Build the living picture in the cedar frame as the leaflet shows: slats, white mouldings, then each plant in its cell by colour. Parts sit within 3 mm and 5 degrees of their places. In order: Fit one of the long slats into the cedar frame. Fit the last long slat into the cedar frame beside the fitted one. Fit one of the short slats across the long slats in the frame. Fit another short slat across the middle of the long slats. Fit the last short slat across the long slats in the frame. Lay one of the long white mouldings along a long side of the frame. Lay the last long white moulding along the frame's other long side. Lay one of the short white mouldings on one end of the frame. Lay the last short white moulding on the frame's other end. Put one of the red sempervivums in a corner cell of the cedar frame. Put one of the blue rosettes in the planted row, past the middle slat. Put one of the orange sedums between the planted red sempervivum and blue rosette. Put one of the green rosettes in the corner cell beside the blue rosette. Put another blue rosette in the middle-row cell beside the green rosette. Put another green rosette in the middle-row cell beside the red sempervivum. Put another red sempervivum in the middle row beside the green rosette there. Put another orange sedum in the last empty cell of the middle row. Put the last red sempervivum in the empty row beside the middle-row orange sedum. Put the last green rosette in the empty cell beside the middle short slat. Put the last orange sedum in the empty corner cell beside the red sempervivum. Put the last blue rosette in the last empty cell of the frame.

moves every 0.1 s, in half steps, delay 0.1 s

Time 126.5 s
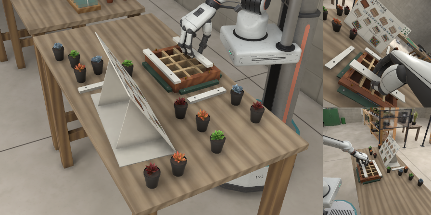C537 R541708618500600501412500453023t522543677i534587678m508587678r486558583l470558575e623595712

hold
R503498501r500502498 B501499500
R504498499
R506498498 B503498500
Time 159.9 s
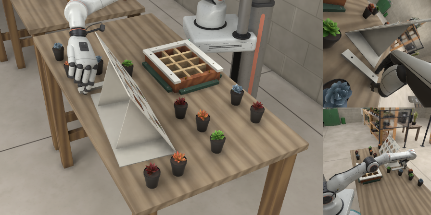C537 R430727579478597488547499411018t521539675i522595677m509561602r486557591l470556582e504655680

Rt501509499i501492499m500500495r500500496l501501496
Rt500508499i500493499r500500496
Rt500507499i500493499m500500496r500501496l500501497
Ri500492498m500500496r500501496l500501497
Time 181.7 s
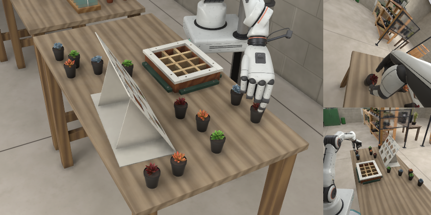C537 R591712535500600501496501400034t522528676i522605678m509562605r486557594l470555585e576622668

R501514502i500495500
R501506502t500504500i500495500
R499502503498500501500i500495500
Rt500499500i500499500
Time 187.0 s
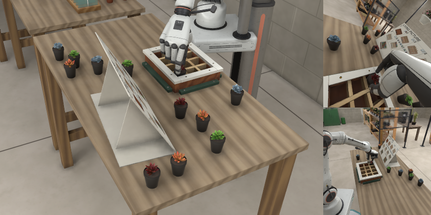C537 R525709593501600501470501405030t521530677i521601678m509563594r486559584l469558576e562597712

R521436488t500493500i500509500m500499506r500499505l500499502
R546446473i500507500m500499508r500499506l500500504
R570470458m500499507r500499507l500501504
R582488449m500500505r500499504l500500504
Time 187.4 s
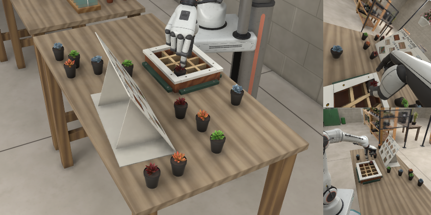C537 R532698589500600501469501405041t521523677i521610678m509562601r486558589l469557579e564596715

R584498449r500500503
R584500451r500500502
R586498450m500500501l501499501
R585498448l501499501
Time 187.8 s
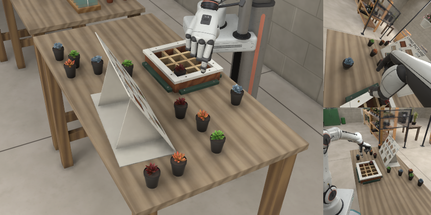C537 R551698578500600501469501405041t521523677i521610678m509562605r486557593l469557582e567598708

R584500449l501499501
R584504451l501499501
R579508453497498499500l501499502
R561522463
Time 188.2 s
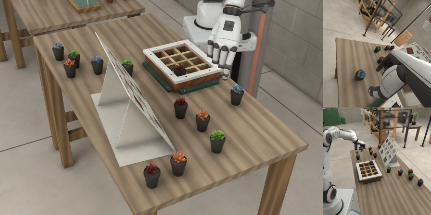C537 R569698566500600501469501405041t521523677i521610678m509562605r486557594l470556584e570601699

R542534474l500500501
R521530488
R508518497
R501508502
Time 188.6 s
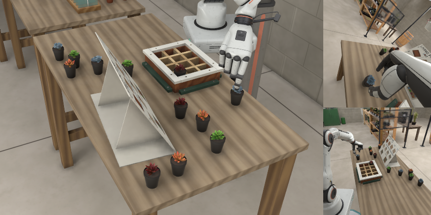C537 R577704561500600501470501405041t521523677i521610678m509562605r486557594l470555585e573604692

hold
hold
hold
R498512501t500506500i500495500
R496528501
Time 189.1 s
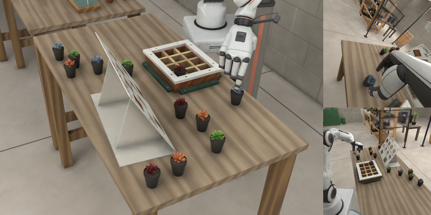C537 R577705561500600501470500405041t521523677i521610678m509562605r486557594l470555585e573605691

R497536503t500506500i500495500
R499532503t500505500i500494500
R499526503t500504500
R499516503t500504500i500494500
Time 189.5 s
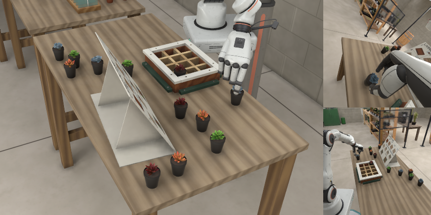C537 R577712561500600501470501405032t521530677i521604678m509562605r486557594l470555585e573606689

Rt500504500i500494500
R501500502t500499500
Rt501502499i500497499r500500499l501500499
Rt501505499i500495499m500500496r500500496l501501497
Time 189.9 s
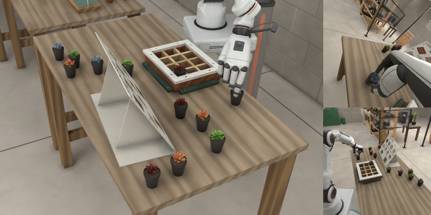C537 R577714561500600500470500405027t521532677i522599679m509561605r486557594l470555585e574606688

Rt501507499i500497499l501501496
Ri500496499m500500495r500500496l501500496
R498496501m500500495r500500496l500500496
R497484503i500495499r500500496
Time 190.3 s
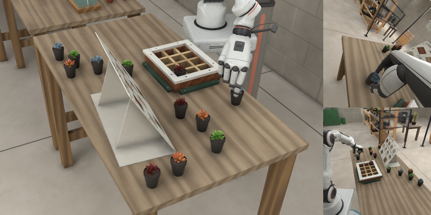C537 R577715561500600500470500405026t521533676i521599678m509562601r486557590l470556581e574606688

R496468506m500500496r500501496l500501497
R489446510
R478432521t500505499i501495499m500501497r500502498l500501498
R458432538
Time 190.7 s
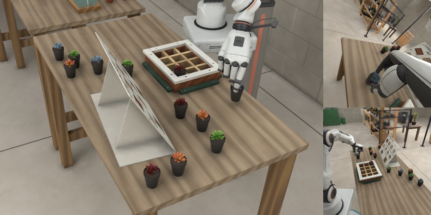C537 R576709562500600500470500405026t521533676i521599678m509562596r486557585l470557577e573605691

R441444555
R433452562
R431454563
R429456564
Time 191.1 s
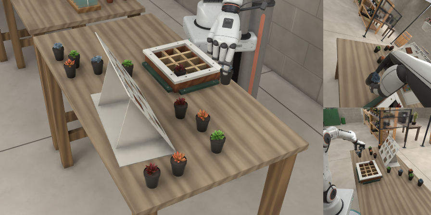C537 R565696572500600500470500405027t521533676i521599678m509563594r486559584l469557576e570599704

R430458566
R430462566
R428464566
R428466566
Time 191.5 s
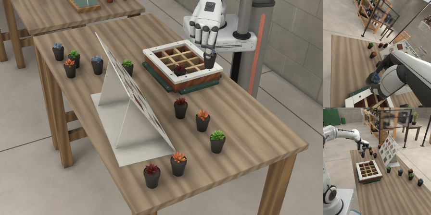C537 R550687585501600499470500405027t521533676i521599678m509563594r486559584l469557576e568596719

R427470569
R425482569
R425496569
R425514569
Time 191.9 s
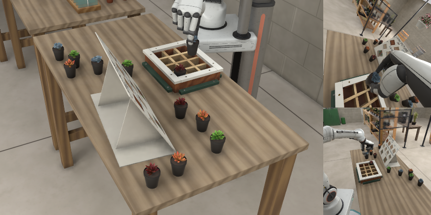C537 R534681599501600499470500405027t521533676i521599678m509563594r486559584l469557576e569595730

R428528566
R429542564
R438550558
R457554541
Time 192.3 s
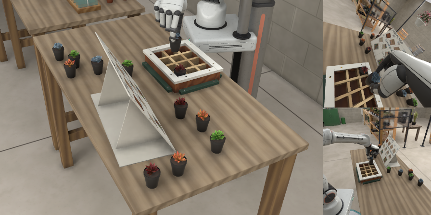C537 R518687613501600500471500404027t521533676i521599678m509563594r486559584l469557576e571595734

R476554523
R489540510
R496522506
R499508504
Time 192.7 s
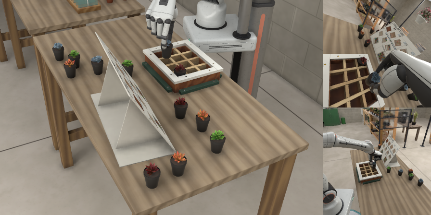C537 R512698619501600500471500404027t521533676i521599678m509563594r486559584l469557576e569595732

R501500502501500502500
hold
hold
R501512502
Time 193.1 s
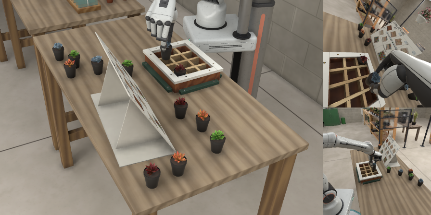C537 R511699619501600501470501404027t521533676i521599678m509563594r486559584l469557576e569595731

R499526503
R499538503
R499540504
R501536504
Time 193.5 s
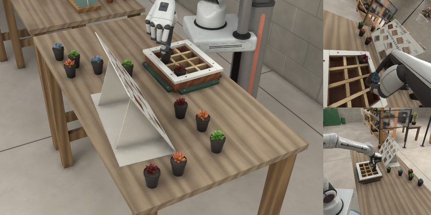C537 R511704619501600501471501404027t521533676i521599678m509563594r486559584l469557576e568595729

R501528502
R501520502
R501512502
hold
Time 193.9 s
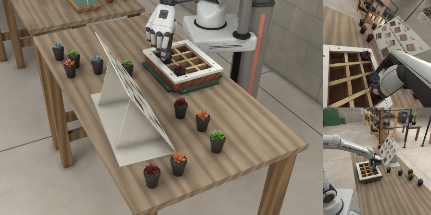C537 R511711619501600501471501404027t521533676i521599678m509563594r486559584l469557576e566595726

R501500502
hold
hold
R501498502499500498500t500504500i501496500
R501496502t500501500i500499500
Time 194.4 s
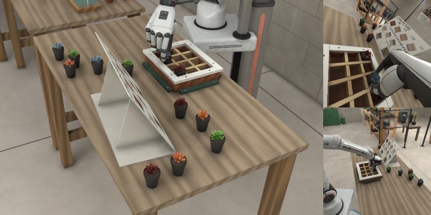C537 R511712619500600501470501404026t521533676i522598678m509563594r486559584l469557576e566595726

Rt500499500i500501500
R501494502t500499500
R499480503t500498500i500502500
R496464501t500498500i500502500
